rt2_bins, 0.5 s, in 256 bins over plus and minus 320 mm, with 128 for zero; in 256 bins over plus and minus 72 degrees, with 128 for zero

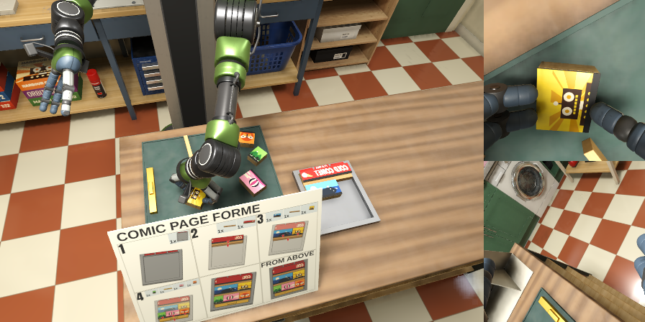R 472 -212 256, 81 -18 -56, -51 -69 -51, 126, tips 0 -75 146, 12 74 147, -12 74 147. L 572 114 28, 0 -1 -100, -33 -94 1, 43, tips 0 30 129, 12 -30 131, -12 -30 131. Base. Camera 966 219 794, -56 2 -83, -2 100 4

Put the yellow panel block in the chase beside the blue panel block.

0 128 128 128 128 128 128 0 128 128 128 128 128 128 128 128 128 128 128 128 128 128 128 209 128 124 126 128 131 127 128 131 127 128 128 128
